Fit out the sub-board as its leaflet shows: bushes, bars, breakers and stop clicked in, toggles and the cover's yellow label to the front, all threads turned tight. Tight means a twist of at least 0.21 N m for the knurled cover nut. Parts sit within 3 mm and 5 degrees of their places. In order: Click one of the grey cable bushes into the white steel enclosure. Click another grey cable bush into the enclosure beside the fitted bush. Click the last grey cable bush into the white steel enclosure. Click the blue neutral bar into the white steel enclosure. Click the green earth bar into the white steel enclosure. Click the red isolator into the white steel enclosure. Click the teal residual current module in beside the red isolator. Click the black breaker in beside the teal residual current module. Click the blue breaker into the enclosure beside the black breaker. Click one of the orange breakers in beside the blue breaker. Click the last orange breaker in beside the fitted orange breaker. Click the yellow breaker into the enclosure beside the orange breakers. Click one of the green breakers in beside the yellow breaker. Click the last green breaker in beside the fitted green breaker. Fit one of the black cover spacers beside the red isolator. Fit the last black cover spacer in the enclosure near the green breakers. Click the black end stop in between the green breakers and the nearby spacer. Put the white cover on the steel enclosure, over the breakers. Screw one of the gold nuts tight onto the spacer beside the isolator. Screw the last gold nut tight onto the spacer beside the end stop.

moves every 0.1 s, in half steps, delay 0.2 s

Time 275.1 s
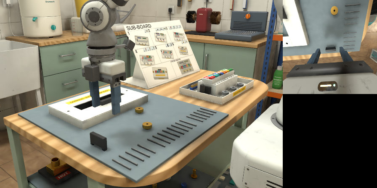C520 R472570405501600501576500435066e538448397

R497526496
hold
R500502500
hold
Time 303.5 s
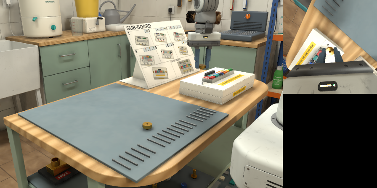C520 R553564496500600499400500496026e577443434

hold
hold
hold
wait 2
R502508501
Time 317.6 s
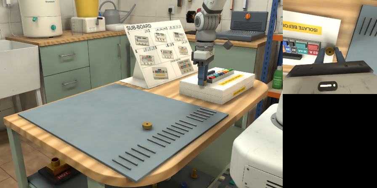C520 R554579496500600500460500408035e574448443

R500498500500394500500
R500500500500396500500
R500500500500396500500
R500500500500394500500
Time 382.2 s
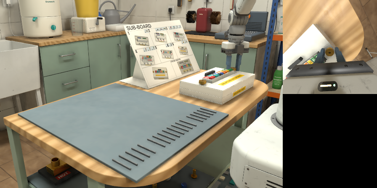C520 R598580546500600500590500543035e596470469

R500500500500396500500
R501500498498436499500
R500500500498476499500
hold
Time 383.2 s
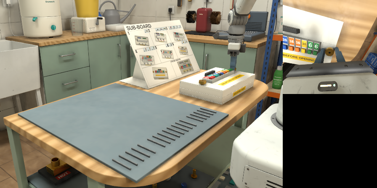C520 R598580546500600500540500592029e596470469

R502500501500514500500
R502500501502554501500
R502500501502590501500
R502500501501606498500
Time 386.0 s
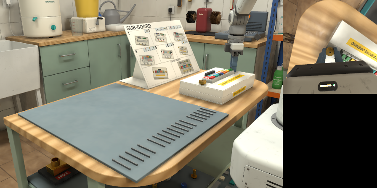C520 R598580546500600500486500401026e596470469

R499500502500540500500
R499500502500548500500
R499500502501548498500
R499500502501548498500
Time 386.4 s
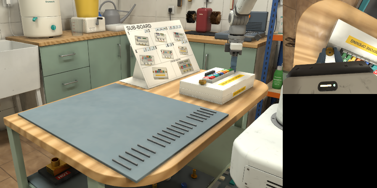C520 R598580546500600500468500405026e596470469

R499500502500546500500
R499500502500530500500
hold
hold
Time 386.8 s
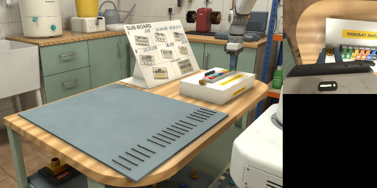C520 R598580546500600500440500420026e596470469

R499500502500520500500
R499500502500540500500
R499500502500548500500
R499500502500550500500
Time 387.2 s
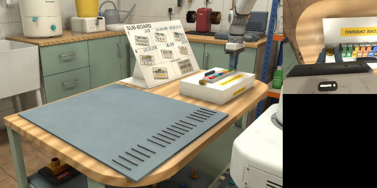C520 R598580546500600500431500427026e596470469

R499500502498550499500
R501500503498546499500
R501500503500530500500
hold
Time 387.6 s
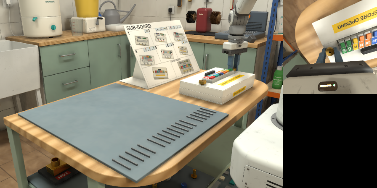C520 R598580546500600500411500455026e596470469

hold
R501500503500502500510
R501500503500502500509
hold
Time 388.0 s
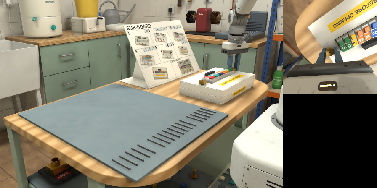C520 R598580546500600500407500463026e596470469

hold
R499500497500494500500
R501500498500456500500
R501500498498414499500
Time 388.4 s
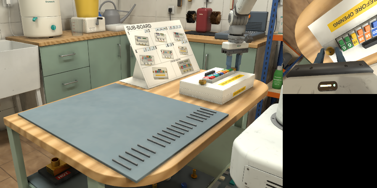C520 R598580546500600500407500463036e596470469

R500500500498394499500
R500500500499390502500
R501500498499390502500
R500500500500392500500
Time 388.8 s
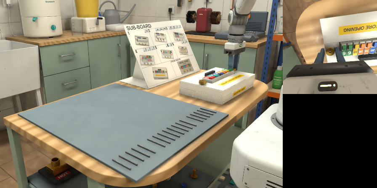C520 R598580546500600500446500416035e596470469

R497500501500392500500
R498500499499392502500
R501500498499390502500
R500500500500390500500
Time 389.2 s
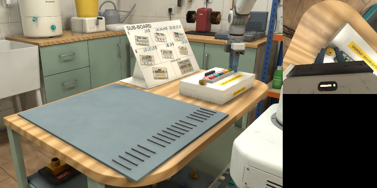C520 R598580546500600500513500401035e596470469

R500500500500392500500
R500500500500392500500
R500500500498390499500
R500500500498390499500
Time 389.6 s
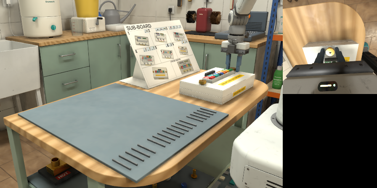C520 R598580546500600500587500450035e596470469

R500500500499392502500
R501500498499392502500
R501500498500392500500
R500500500500390500500
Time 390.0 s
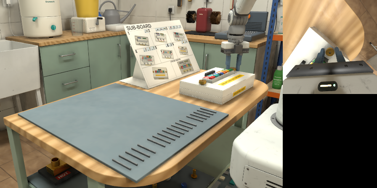C520 R598580546500600500596500528035e596470469

R500500500500390500500
R500500500500392500500
R500500500499392502500
R500500500499390502500
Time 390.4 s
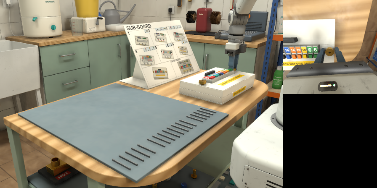C520 R598580546500600500554500584036e596470469

R500500500500390500500
R498500499500392500500
R498500499500392500500
R500500500500392500500
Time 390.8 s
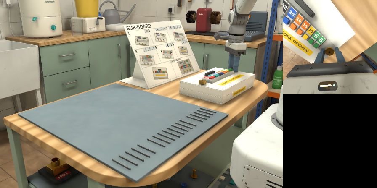C520 R598580546500600500467500594035e596470469

R500500500500390500500
R500500500500398500500
R500500500499436502500
R500500500499476502500
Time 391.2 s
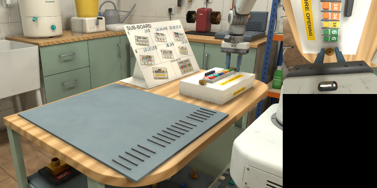C520 R598580546500600500409500541035e596470469

R502500501500496500500
hold
R500500500500502500465
hold
hold
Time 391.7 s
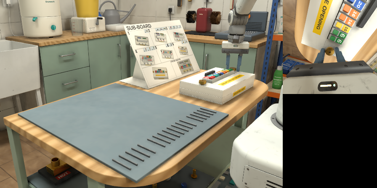C520 R598580546500600500403500523035e596471469

hold
R500500500500504500500
R500500500500528500500
R500500500500552500500
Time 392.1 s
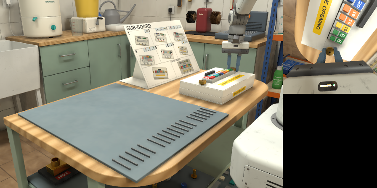C520 R598580546500600500403500523025e596471469

R500500500501564498500
R500500500501566498500
R500500500500562500500
R498500499500556500500
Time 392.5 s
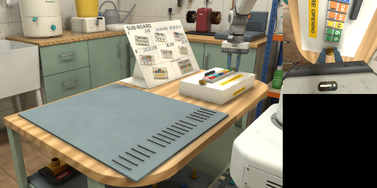C520 R598580546500600500418500557025e596470469

R498500499500536500500
hold
hold
R498500499500520500500
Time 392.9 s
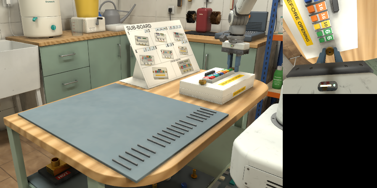C520 R598580546500600500440500580025e596470469

R498500499500538500500
R498500499500546500500
R497500501500548500500
R497500501501548498500
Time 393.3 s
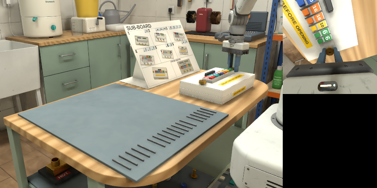C520 R598580546500600500452500588025e596470469

R497500501501546498500
R497500501500530500500
hold
hold
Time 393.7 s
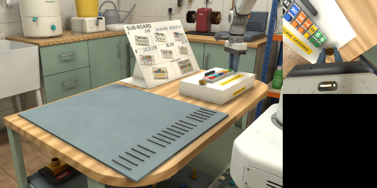C520 R598580546500600500486500599025e596470469

R497500501500520500500
R497500501500540500500
R499500502500548500500
R499500502500548500500
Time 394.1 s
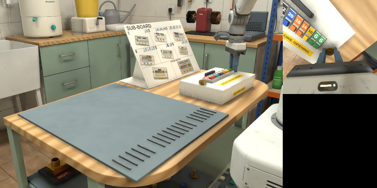C520 R598580546500600500498500600025e596470469

R499500502500548500500
R499500502501546498500
R499500502501530498500
R499500502500512500500
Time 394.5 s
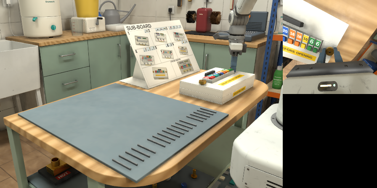C520 R598580546500600500527500596025e596470469

hold
hold
R499500502500542500500
R499500502501582498500
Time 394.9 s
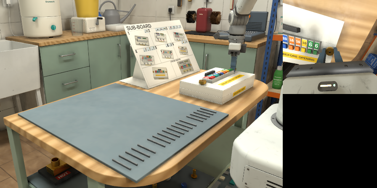C520 R598580546500600500539500592025e596470469

R499500502501600498500
R499500502500600500500
R499500502500600500500
R501500503501594498500
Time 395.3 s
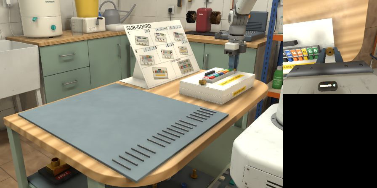C520 R598580546500600500576500565028e596470469

R502500501501560498500
R500500500500524500500
hold
hold
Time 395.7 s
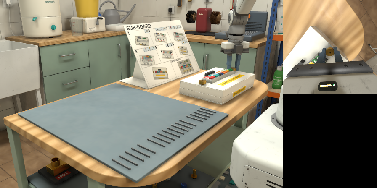C520 R598580546500600500599500512026e596470469

R501500498500524500500
R501500498500542500500
R500500500500550500500
R500500500500552500500
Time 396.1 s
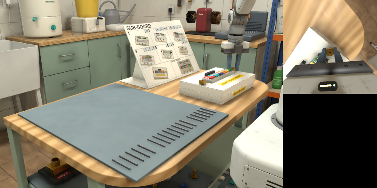C520 R598580546500600500600500504026e596470469

R500500500501550498500
R500500500501546498500
R500500500500530500500
hold
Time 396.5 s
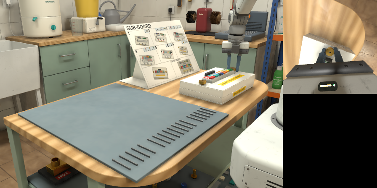C520 R598580546500600500595500469027e596470469

hold
R500500500500540500500
R500500500501580498500
R500500500501594498500
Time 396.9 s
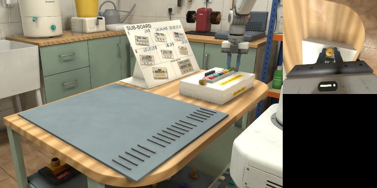C520 R598580546500600500590500457026e596470469

R500502500500600500500
R499502502500602500500
R499500502501594498500
R499500502501560498500
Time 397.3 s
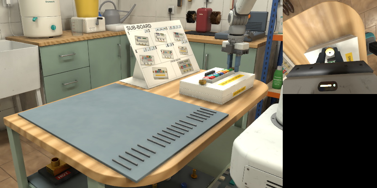C520 R598580546500600499539500408027e596471469

R499500502
hold
hold
R501500503500544500500
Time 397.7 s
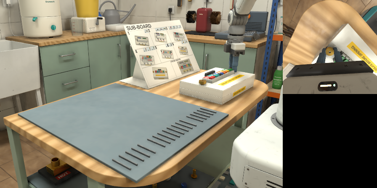C520 R598580546500600500506500400026e596470469

R501500503500584500500
R502500501501600498500
R502500501501600498500
R502500501501600498500
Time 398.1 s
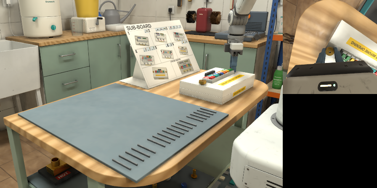C520 R598580546500600499477499403028e596471469

R502500501501592498500
R502500501500560500500
R502500501500524500500
hold
